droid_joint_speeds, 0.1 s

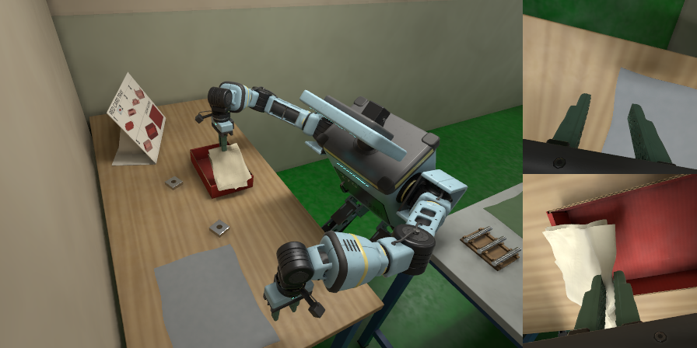R joints 144 64 -85 93 104 -108 39, 511 -395 972, 1 10 -100, -11 -99 -10, 11. L joints 141 23 -102 49 -76 95 -72, 684 259 911, 0 0 -100, 99 -11 0, 43. Torso joints 270. Base. Camera 993 531 1688, -46 -62 -63, -83 55 6

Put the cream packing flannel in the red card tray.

[-0.19, 0.25, -0.01, -0.05, -0.02, 0.16, -0.32, 0.95, 0.00, 0.00, 0.00, -0.01, 0.00, 0.00, -0.01, 0.61, 0.000, 0.000, 0.000, 0.00]
